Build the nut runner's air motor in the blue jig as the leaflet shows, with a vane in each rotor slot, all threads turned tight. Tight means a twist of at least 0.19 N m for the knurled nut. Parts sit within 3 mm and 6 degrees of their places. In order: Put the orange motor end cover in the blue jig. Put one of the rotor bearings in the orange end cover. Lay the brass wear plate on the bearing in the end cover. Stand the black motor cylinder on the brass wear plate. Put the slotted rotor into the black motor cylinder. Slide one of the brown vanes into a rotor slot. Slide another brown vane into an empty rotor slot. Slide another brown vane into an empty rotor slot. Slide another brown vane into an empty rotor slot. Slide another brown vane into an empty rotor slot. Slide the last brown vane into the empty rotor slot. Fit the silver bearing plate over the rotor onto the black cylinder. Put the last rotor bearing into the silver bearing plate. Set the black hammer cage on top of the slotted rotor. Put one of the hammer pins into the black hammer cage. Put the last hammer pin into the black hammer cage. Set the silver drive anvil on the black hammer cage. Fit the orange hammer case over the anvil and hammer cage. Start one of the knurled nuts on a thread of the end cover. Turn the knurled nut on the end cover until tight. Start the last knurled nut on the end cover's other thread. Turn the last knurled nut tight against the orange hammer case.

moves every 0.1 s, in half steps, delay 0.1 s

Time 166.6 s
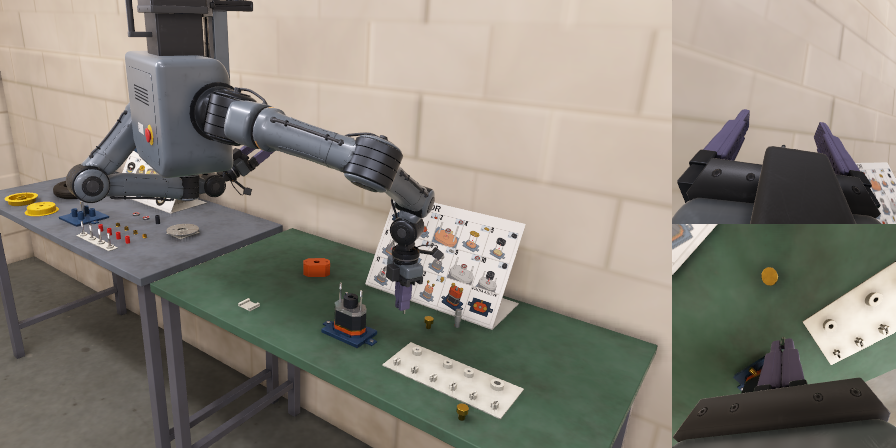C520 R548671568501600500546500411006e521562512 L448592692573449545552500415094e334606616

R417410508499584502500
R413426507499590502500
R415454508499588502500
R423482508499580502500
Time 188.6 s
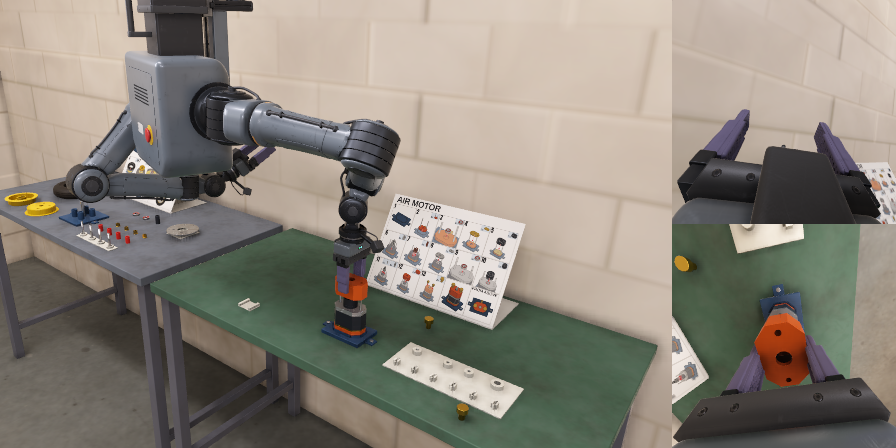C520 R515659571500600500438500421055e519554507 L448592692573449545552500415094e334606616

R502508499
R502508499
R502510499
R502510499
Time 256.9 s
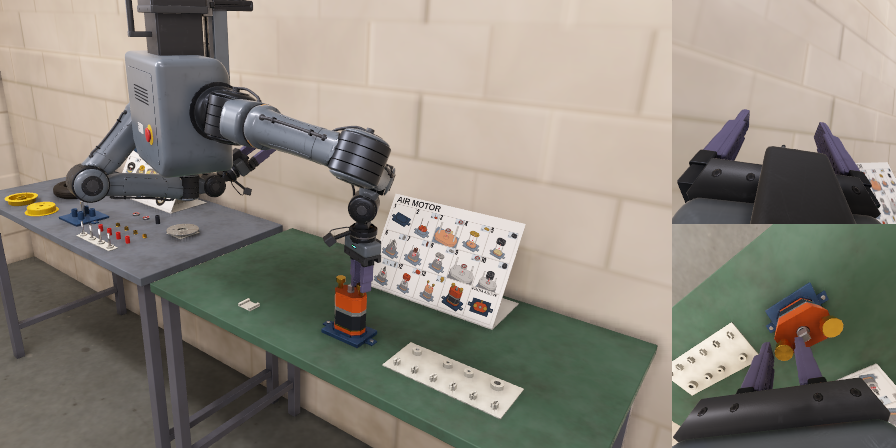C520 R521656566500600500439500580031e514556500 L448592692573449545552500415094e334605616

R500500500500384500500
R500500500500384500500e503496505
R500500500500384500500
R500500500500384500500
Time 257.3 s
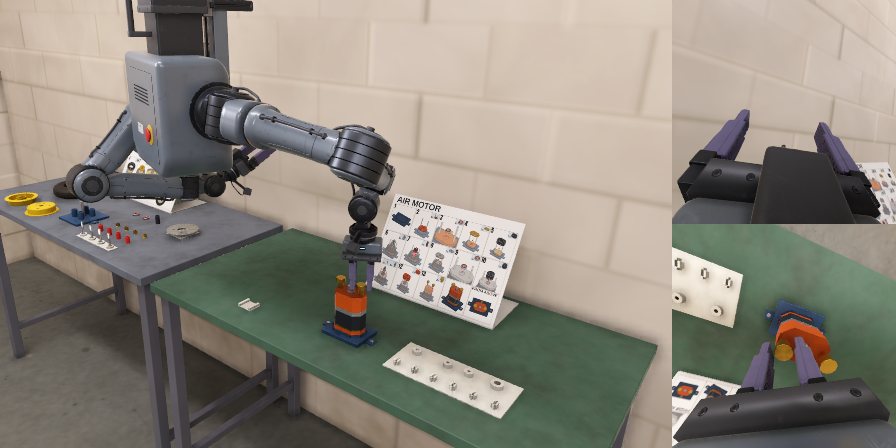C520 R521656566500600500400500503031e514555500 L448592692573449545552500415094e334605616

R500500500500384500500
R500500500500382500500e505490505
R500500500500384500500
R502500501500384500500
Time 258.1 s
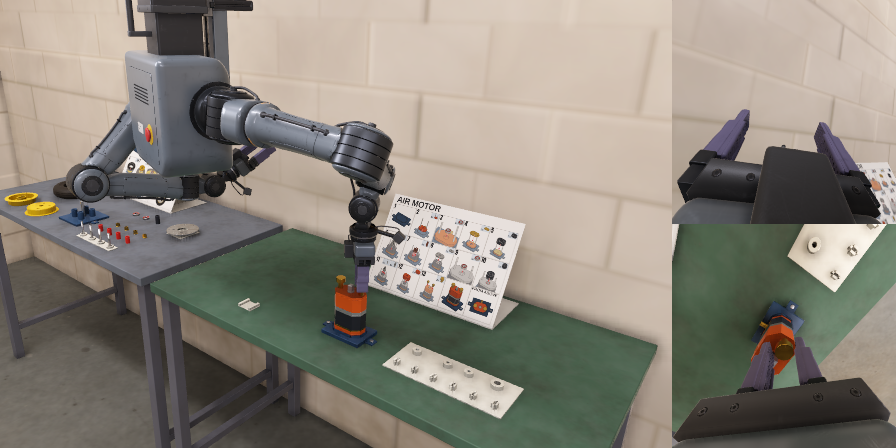C520 R521656566500600500519500402031e515554501 L448592692573449545552500415094e334605616

R500500500500384500500
R502500501500384500500
R500500500499384502500
R500500500499384502500
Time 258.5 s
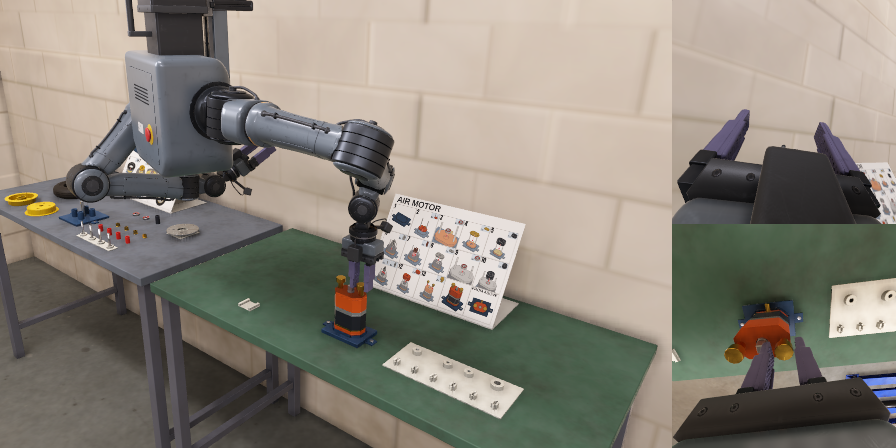C520 R521656566500600500583500444031e516553501 L448592692573449545552500415094e334605616

R500500500502384501500e501490502
R500500500502384501500
R500500500500384500469
R500500500500382500500
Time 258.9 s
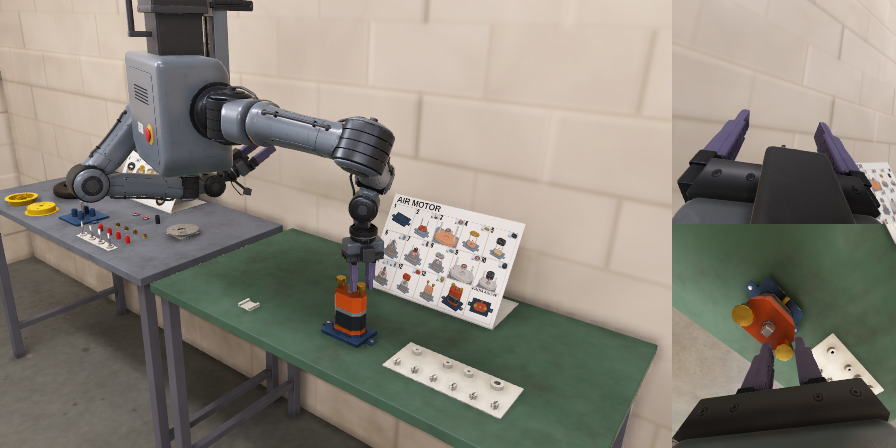C520 R521656566500600500592500539031e516552501 L448592692573449545552500415094e334605616

R500500500500390500500
R500500500500434500500
R500500500500478500500
hold
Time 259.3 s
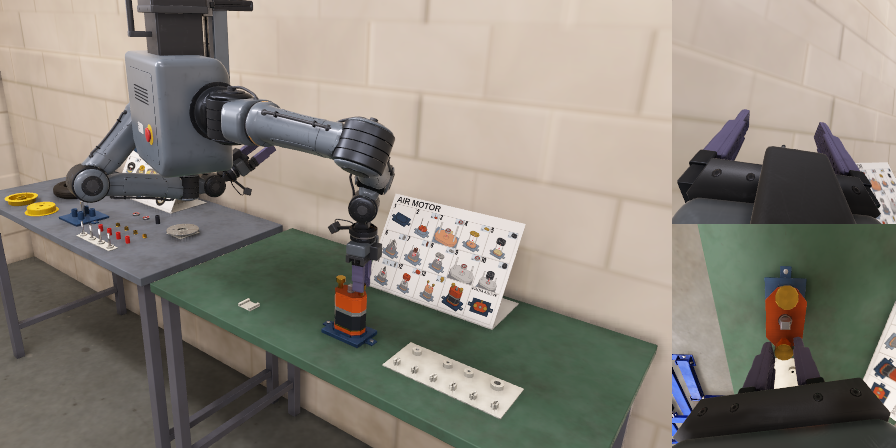C520 R521656566500600500542500591025e516552501 L448592692573449545552500415094e334605616

hold
hold
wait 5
R500500500500550500500
R500500500500600500500e501498498
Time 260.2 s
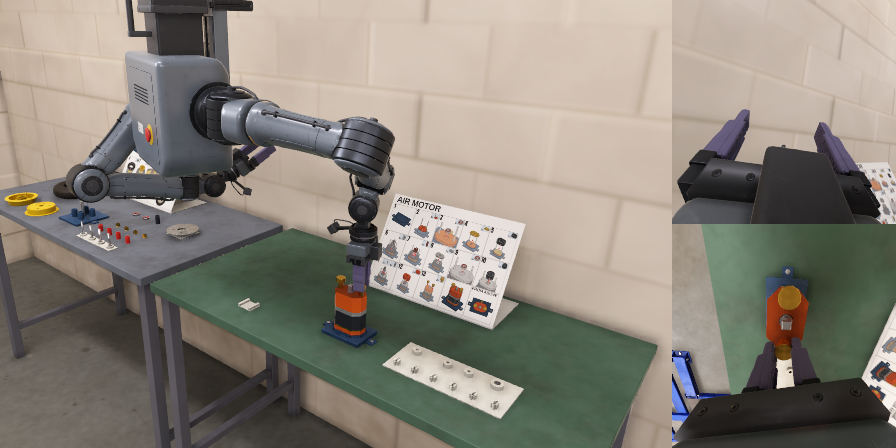C520 R521656566500600500540500591024e516552501 L448592692573449545552500415094e334605616

R500500500500614500500
R502500501500616500500
R500500500500618500500
R500500500500616500500
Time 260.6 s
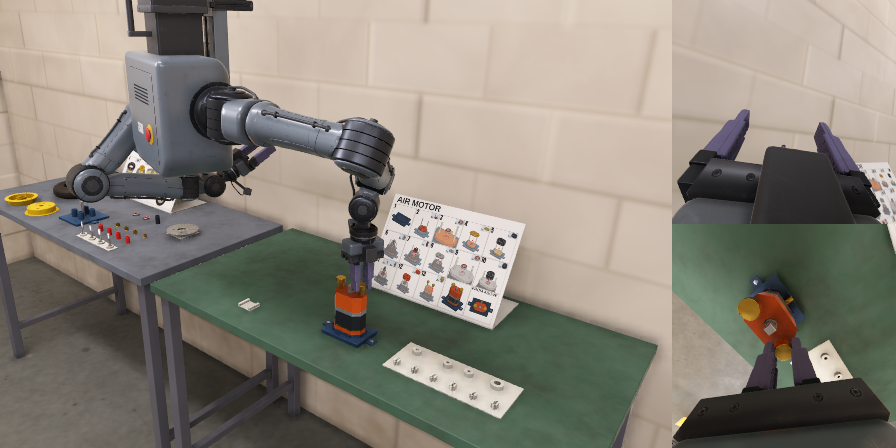C520 R521656566500600500594500533024e516553501 L448592692573449545552500415094e334605616

R500500500500616500500e500500500
R502500501500616500500
R502500501500616500500
R500500500500618500500
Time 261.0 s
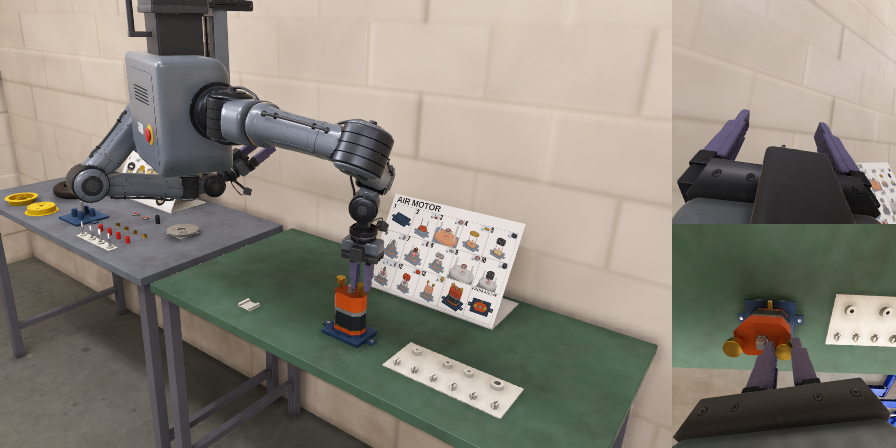C520 R521656566500600500590500457024e515553501 L448592692573449545552500415094e334605616

R500500500498618499500e502500501
R500500500498616499500
R502500501498616499500
R500500500498616499500
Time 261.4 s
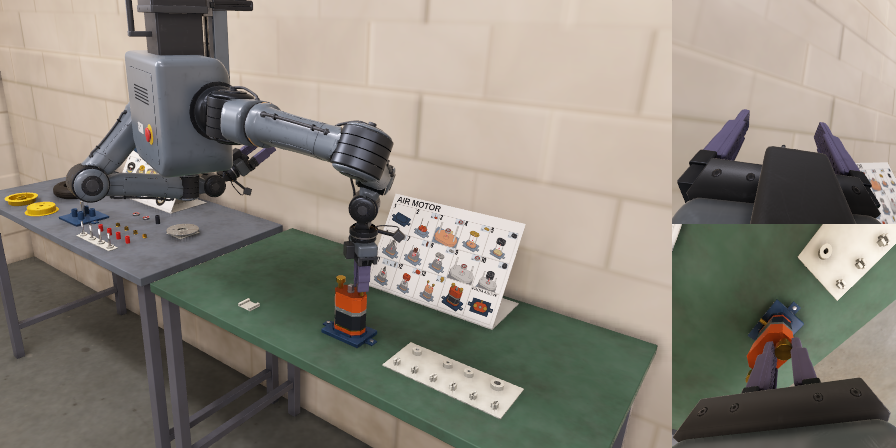C520 R521656566500600500523500403024e515554501 L448592692573449545552500415094e334605616

R500500500498616499500e502500501
R500500500498616499500
R500500500498616499500
R500500500500616500500
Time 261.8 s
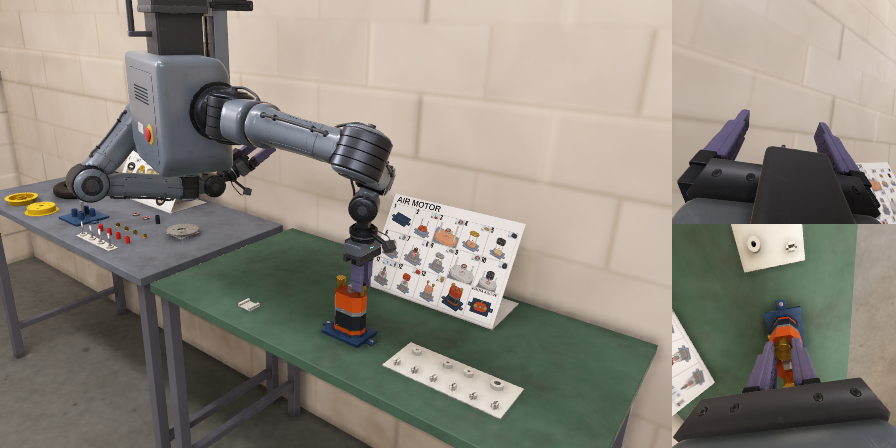C520 R521656566500600500430500428024e515555500 L448592692573449545552500415094e334605616

R500500500500618500500e501498498
R502500501500618500500
R502500501500616500500
R500500500500616500500
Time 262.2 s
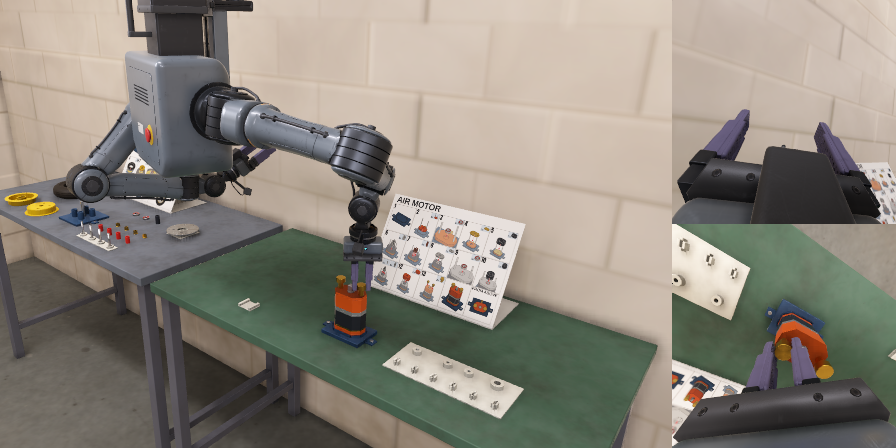C520 R521656566500600500400500499024e515555500 L448592692573449545552500415094e334606616

R500500500500616500500
R500500500500616500510e500500500
R500500500500616500508
R500500500500610500500
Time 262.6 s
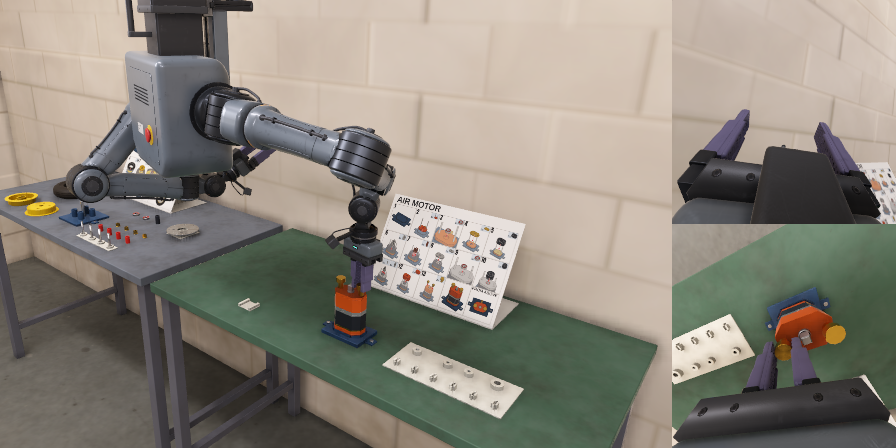C520 R521656566500600500445500583024e514556500 L448592692573449545552500415094e334606616

R500500500500568500500
hold
R502500501500504500500
hold
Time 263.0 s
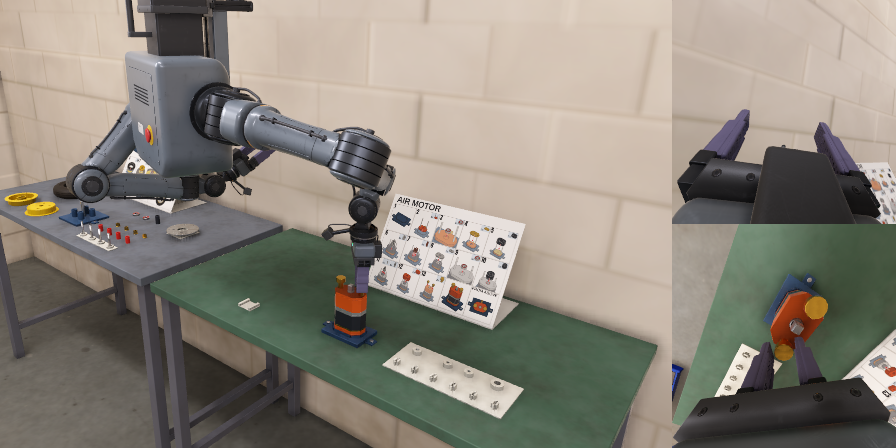C520 R521656566500600500494500600032e514557500 L448592692573449545552500415094e334606616

hold
hold
R498500499500450500500
R500498500500400500500e502492501
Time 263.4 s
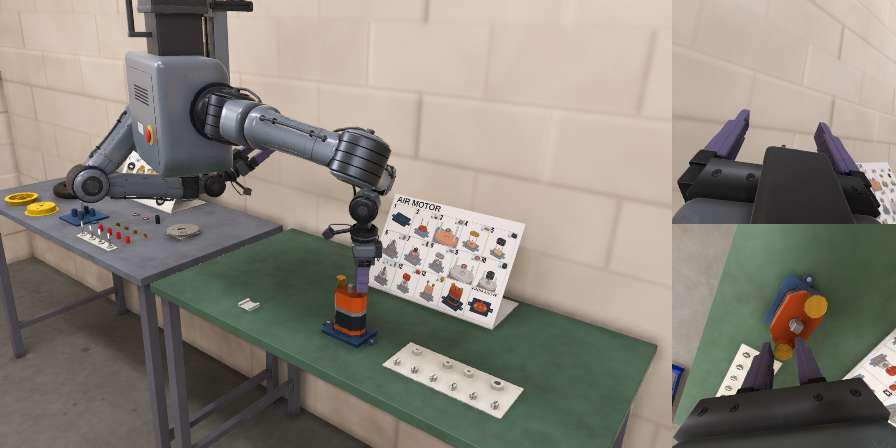C520 R521656566500600500489500599032e514557500 L448592692573449545552500415094e334606616

R500498500500384500500
R500502500500384500500
R500502500500384500500
R500500500500382500500
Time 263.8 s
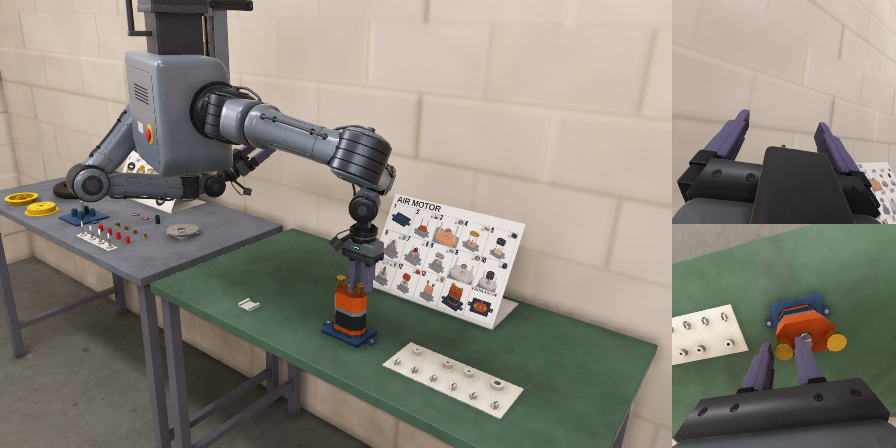C520 R521656566500600500417500555032e515556500 L448592692573449545552500415094e334605616

R498500499500384500500e503492503
R498500499500384500500
R500500500500384500500
R500500500500384500500
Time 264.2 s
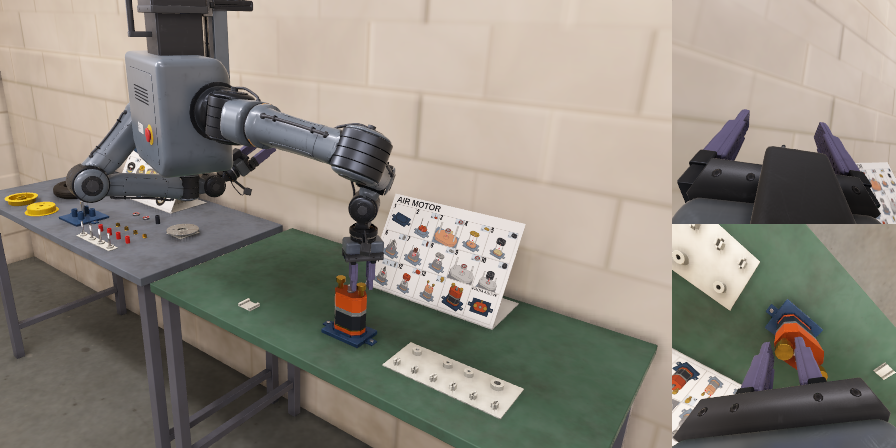C520 R521656566500600500405500470032e515555500 L448592692573449545552500415094e334605616

R500500500500384500500
R500500500500384500500e503492503
R500500500500382500500
R502500501500382500500
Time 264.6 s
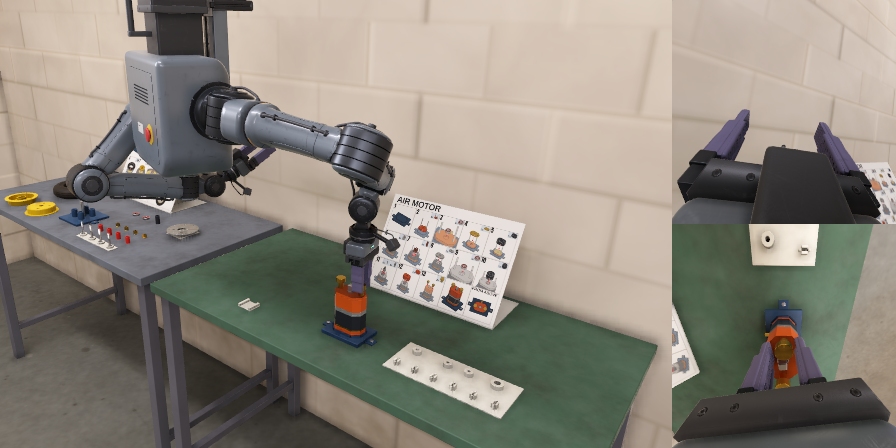C520 R521656566500600500464500407032e515555501 L448592692573449545552500415094e334605616

R500500500500384500500
R500500500500384500500
R500500500500384500500e503492503
R500500500500384500500
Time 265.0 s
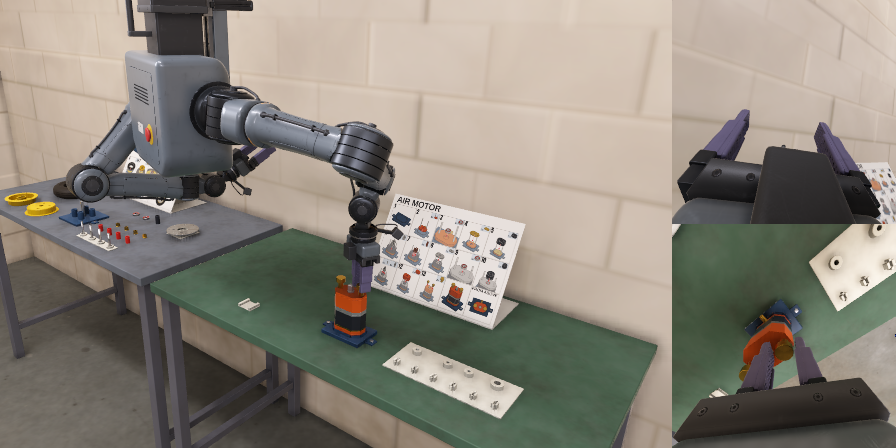C520 R521656566500600500550500414032e515554501 L448592692573449545552500415094e334605616

R500500500500384500500
R500500500499384502500
R500500500499384502500
R500500500500384500500e503490503
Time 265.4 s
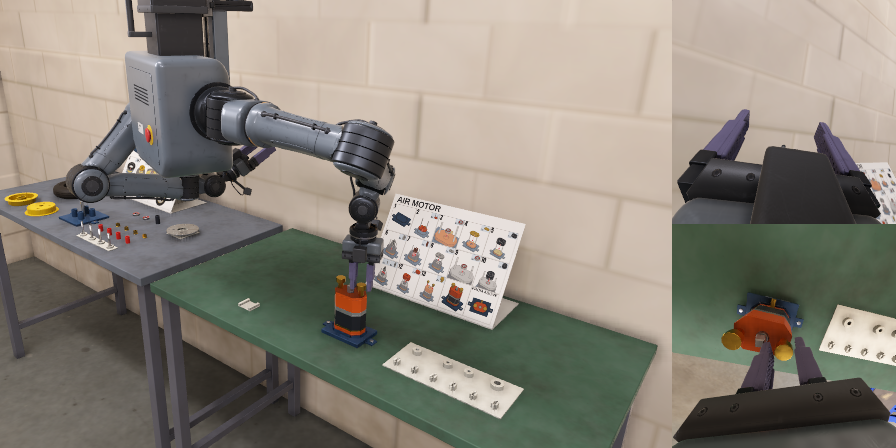C520 R521656566500600499599500485032e516553501 L448592692573449545552500415094e334606616

R500500500500382500500
R500500500500384500469
R499500498499384502500
R501500498499392502500
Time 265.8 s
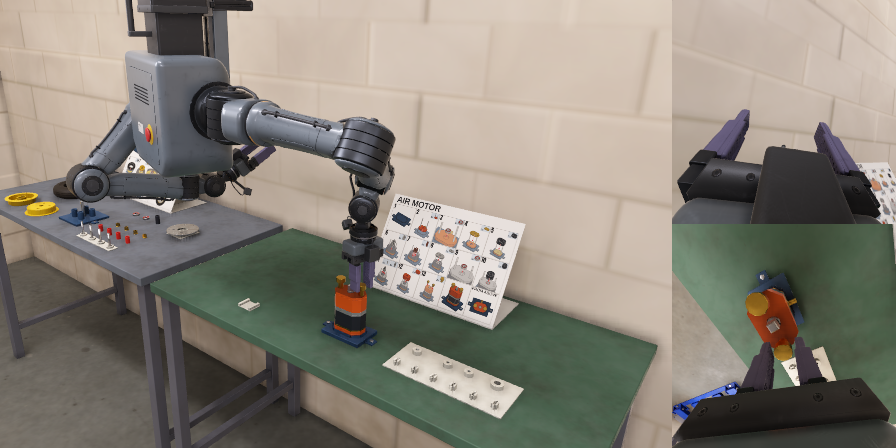C520 R521656566500600499574500568032e516552502 L448592692573449545552500415094e334605616

R502500501500434500500
R500500500500476500500
hold
hold
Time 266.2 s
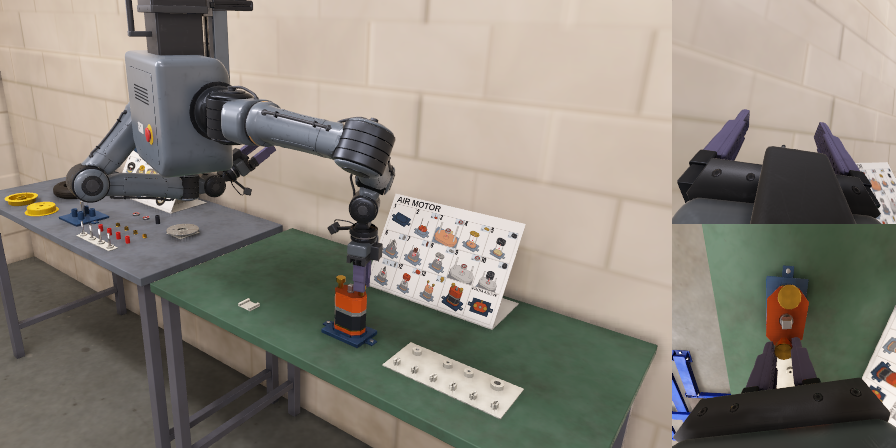C520 R521656566500600499540501592024e516552502 L448592692573449545552500415094e334605616

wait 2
R499500502500550500500
R500500500500600500500e501498502
R499500502500616500500
R499500502500616500500
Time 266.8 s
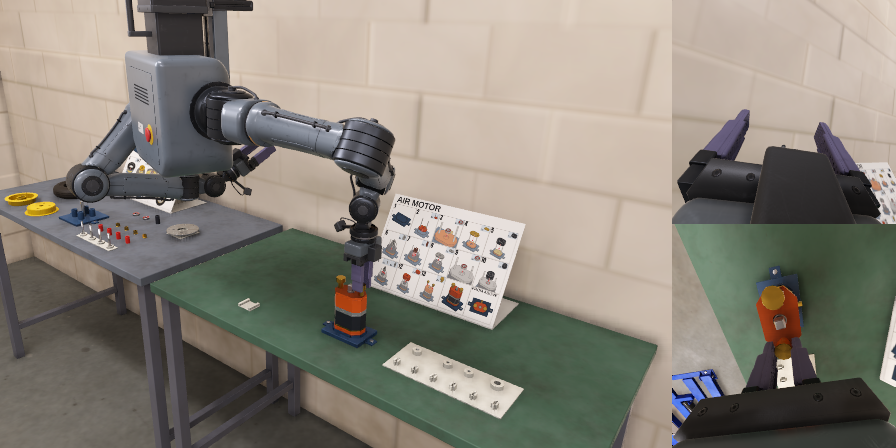C520 R521656566500600499571501571024e516552502 L448592692573449545552500415094e334605616

R499500502501616498500
R499500502501616498500
R501500502501616498500e500500500
R501500502501618498500
